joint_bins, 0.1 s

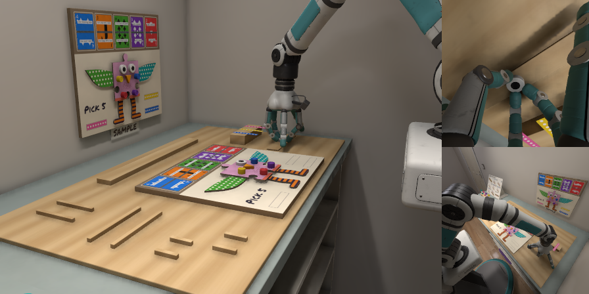R joints 37 37 95 0 48 -37, 517 -339 27, 1 0 -100, 100 0 1, 21, tips 0 -19 147, 104 -34 137, 11 15 146, -10 15 146, -106 -34 135. Torso joints 642. Base. Camera 174 867 336, 40 -88 -27, -91 -42 0

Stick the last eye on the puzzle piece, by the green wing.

128 127 128 128 128 128 10 128 128 128 126 129 130 128 128 128 128 128 128 129 128 128 128 128 128 128
